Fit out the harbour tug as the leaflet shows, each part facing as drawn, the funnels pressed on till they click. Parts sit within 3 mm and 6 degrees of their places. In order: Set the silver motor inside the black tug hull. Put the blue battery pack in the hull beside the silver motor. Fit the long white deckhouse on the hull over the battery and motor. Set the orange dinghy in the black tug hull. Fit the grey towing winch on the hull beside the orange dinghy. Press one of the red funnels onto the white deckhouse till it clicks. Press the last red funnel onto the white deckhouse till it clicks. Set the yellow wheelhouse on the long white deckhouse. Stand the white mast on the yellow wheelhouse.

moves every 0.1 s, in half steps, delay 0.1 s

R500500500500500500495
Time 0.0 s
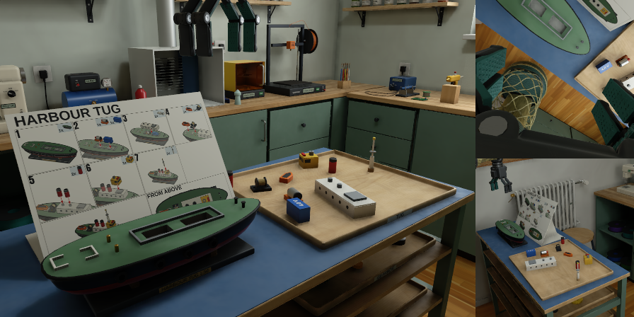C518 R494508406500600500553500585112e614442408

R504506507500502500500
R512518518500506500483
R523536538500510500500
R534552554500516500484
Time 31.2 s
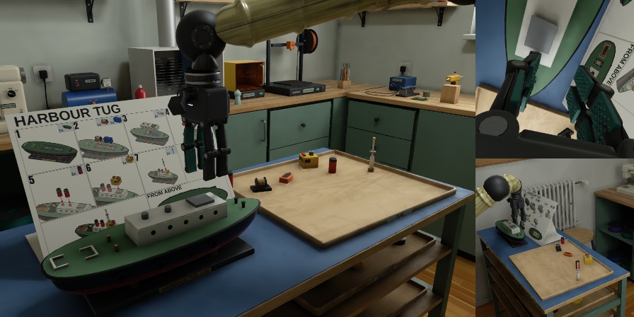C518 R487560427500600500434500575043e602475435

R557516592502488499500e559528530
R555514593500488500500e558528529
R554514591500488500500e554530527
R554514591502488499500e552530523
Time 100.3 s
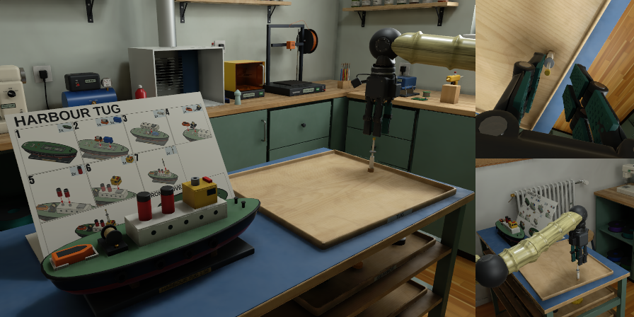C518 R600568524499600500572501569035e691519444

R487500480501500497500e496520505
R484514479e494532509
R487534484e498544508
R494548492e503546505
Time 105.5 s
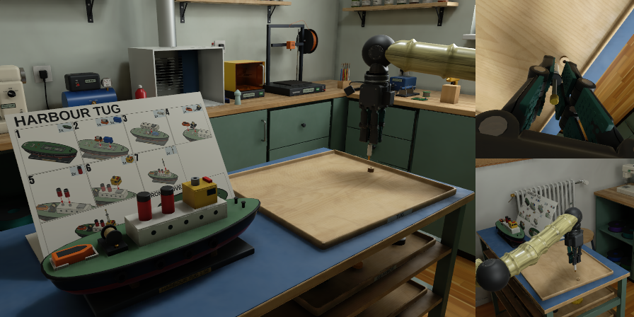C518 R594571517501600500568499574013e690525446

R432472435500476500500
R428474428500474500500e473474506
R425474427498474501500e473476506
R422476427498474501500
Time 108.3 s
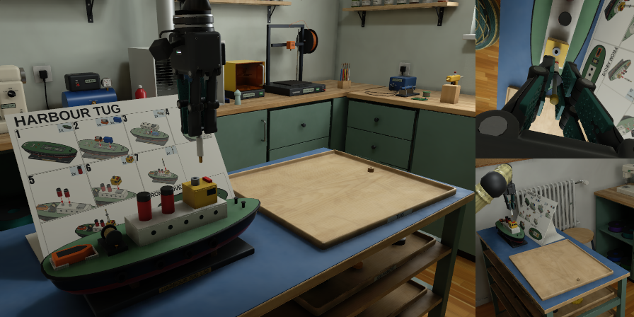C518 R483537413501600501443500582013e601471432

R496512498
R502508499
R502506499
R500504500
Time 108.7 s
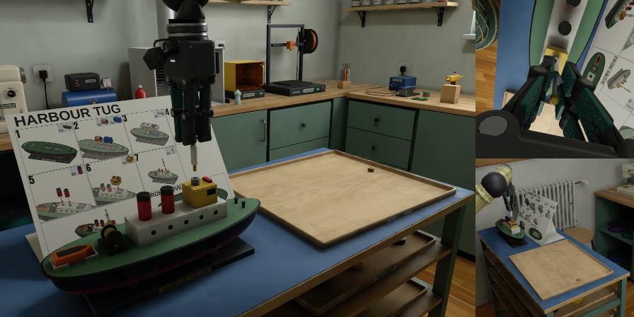C518 R481540411501600500441501581013e599472432

R500504500
hold
R499500498
hold
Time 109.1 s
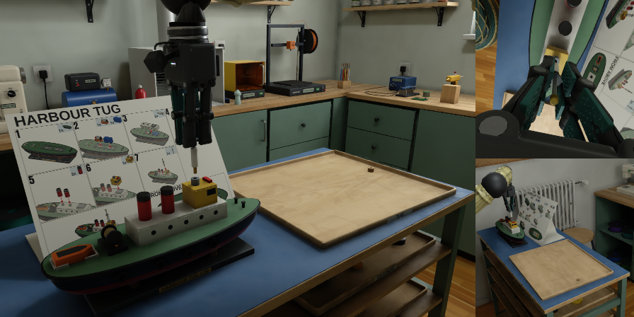C518 R481541411501600500441501581013e599472432

hold
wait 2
R501498502
hold
hold
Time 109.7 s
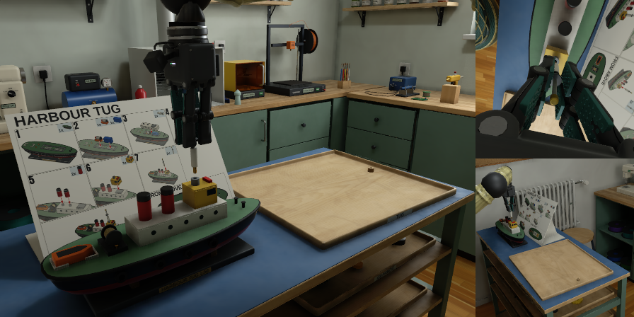C518 R481541411501600500441501581013e599472432

R500500500
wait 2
R502500499
R501504497498498501500
R499506498
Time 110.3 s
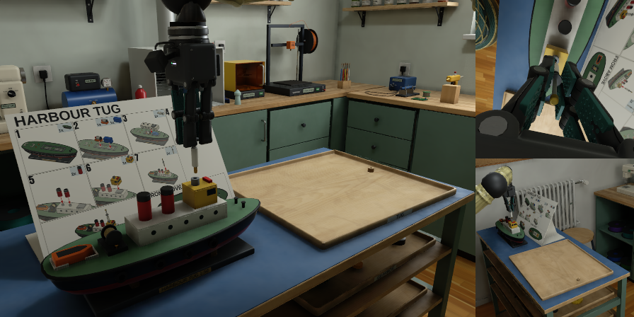C518 R481541412500600500441501581013e599472432

R499506498
R499506498
R501508497
R501508497
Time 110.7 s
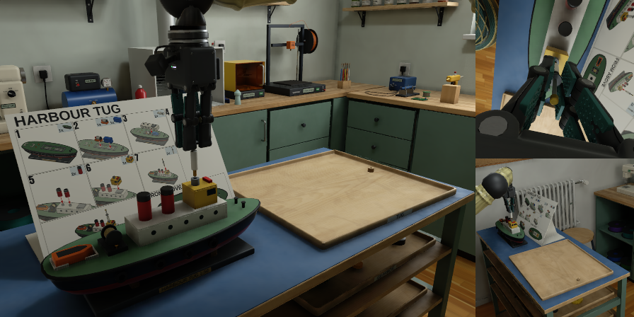C518 R481543411500600499440501580013e599473432

R500508500
R500510500
R500510500
R499510498
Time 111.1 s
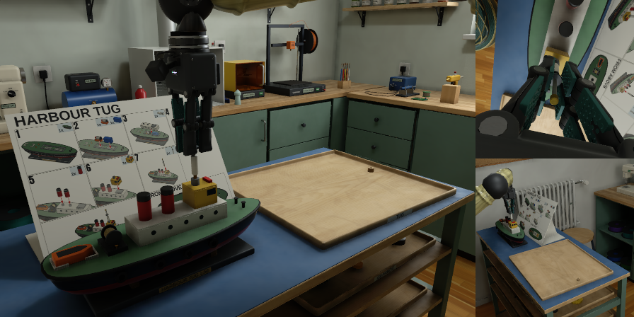C518 R481545411500600499440501580013e599473433

R499508498
R502506499
R502502499
hold
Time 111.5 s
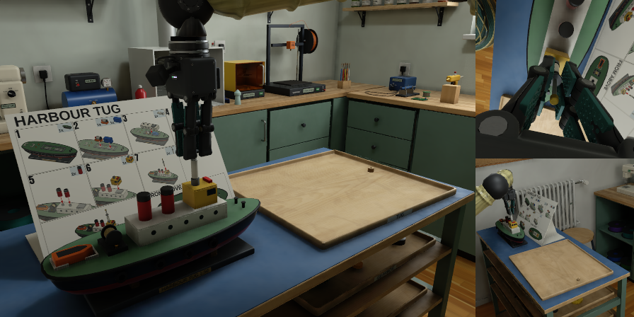C518 R481546411500600499440501580013e598474433

R499502498499500498500
hold
hold
R500500500
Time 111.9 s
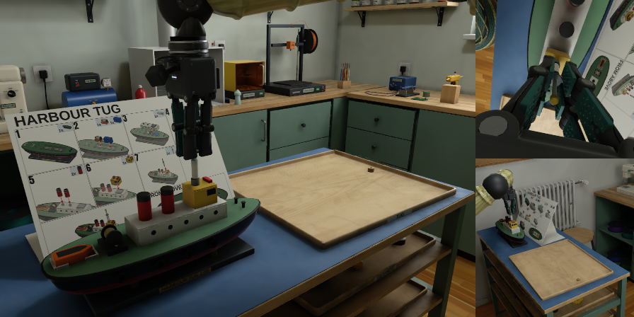C518 R481546411501600499440501580013e598474433

hold
hold
hold
R499500498500500500510
R499500498500500500504
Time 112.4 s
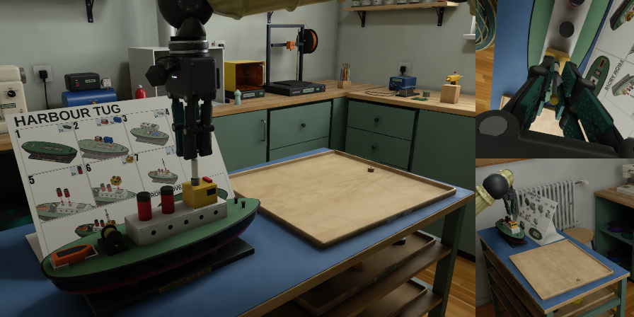C518 R481546411501600499440502580013e598474433

hold
hold
R502498499501500502513
hold
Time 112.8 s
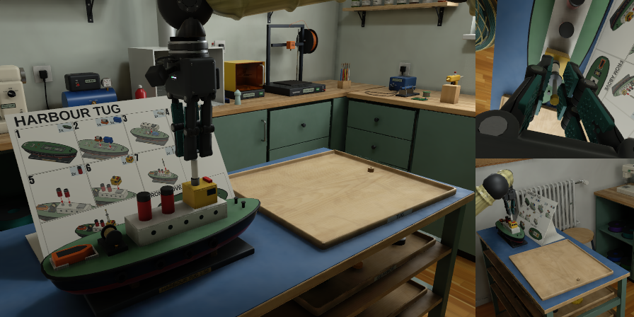C518 R481546411501600498440502580017e598474433

hold
hold
hold
hold
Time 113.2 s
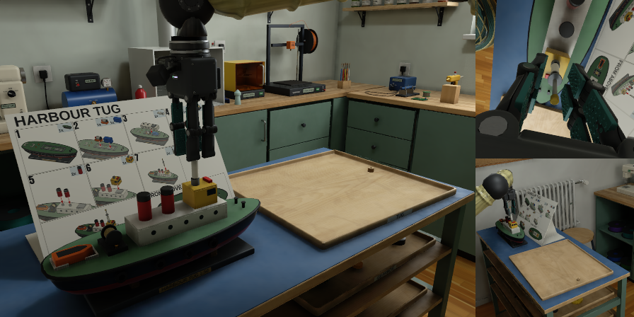C518 R481546411500600499440501580030e599474433

R499482498
R499462498502500499530
R499434498
R502414496e506474484
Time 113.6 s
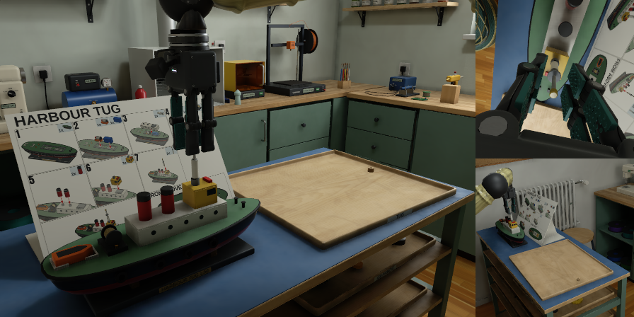C518 R481542411500600499441501580030e599472432

R512408482e516470484
R526418463e522468483
R538436448e529468486
R542458443e529474490
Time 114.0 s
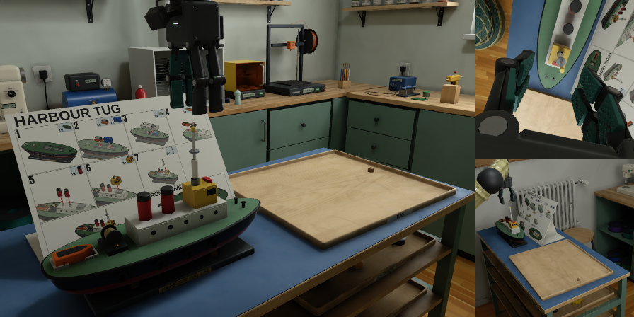C518 R484524408500600499441500580060e602465428

R534476453e523482492
R522486468e516490494
R512494485
hold
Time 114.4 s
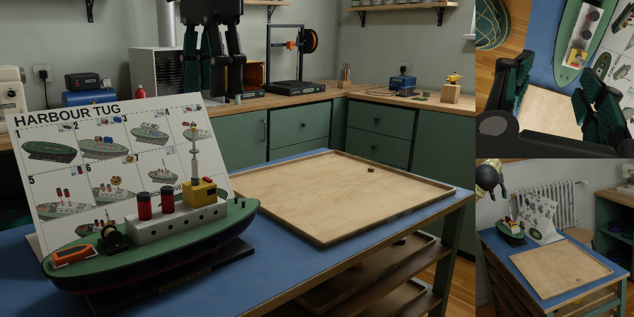C518 R491517398500600500440500580060e608461426

hold
hold
hold
hold
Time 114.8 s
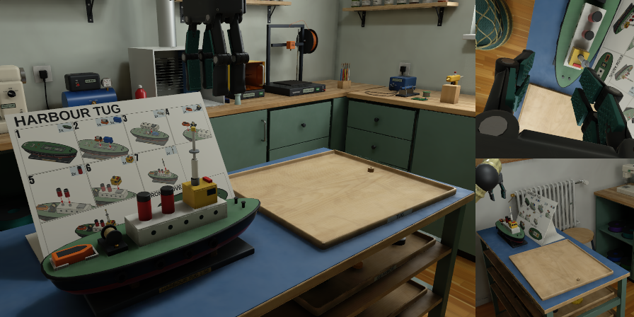C518 R492517397500600499440501580060e608461426

hold
hold
hold
hold
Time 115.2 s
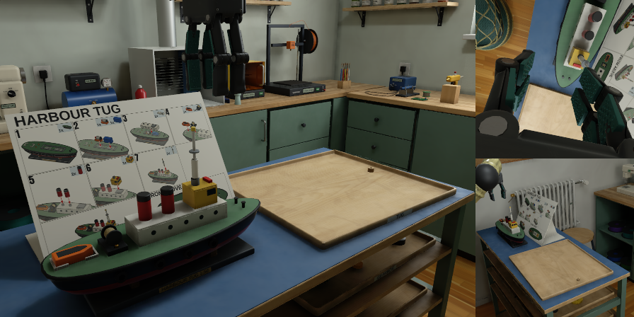C518 R492517397500600499440501580060e608461426

hold
hold
hold
hold
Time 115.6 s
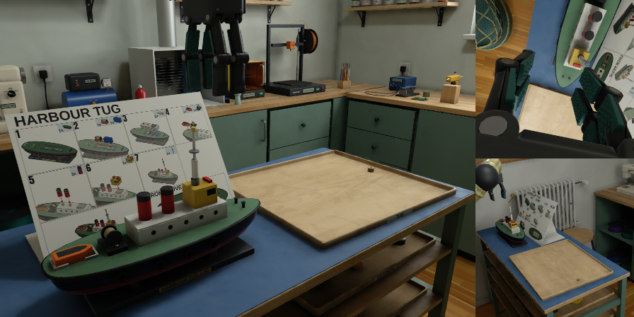C518 R492517397500600499440501580060e608461426

done
